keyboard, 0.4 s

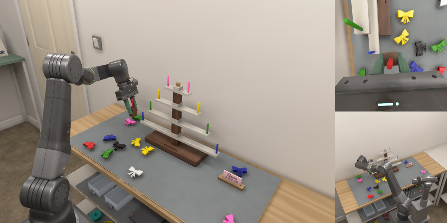R -168 602 1117, 28 94 -19, -58 0 -81, 29. Base. Camera 773, 1 48 88, 100 -2 0

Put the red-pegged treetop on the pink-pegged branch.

> d28 r87 s63 q25 x10
